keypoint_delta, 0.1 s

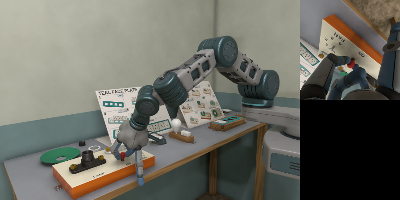R -98 309 716, -35 82 45, -82 -4 -56, 14, tips 0 -11 157, 124 0 138, 0 22 159, 24 0 98. Base. Camera 374, 0 15 99, 100 2 0

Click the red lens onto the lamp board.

R500503500488500492511501508t500505498i501500500m500492497r500500500
